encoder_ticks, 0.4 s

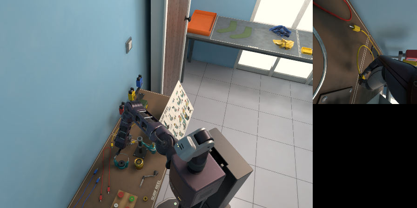R joints 57 85 -124 94 54 -65 109, 117 -530 42, -59 12 -80, 4 -98 -18, 1, tips 13 30 104, 13 50 105, 6 38 53, -9 36 47, -18 35 43. Torso joints 782. Base. Camera 389 273 1373, -33 -58 -74, -88 48 2
2695,3010,639,3121,2662,1313,3287,1,13,30,104,13,50,105,6,38,53,-9,36,47,-18,35,43,782,0,0,2048

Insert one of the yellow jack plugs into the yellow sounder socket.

2695,3011,639,3145,2632,1295,3289,0,14,44,99,15,36,100,6,37,53,-9,36,47,-18,35,43,782,0,0,2048
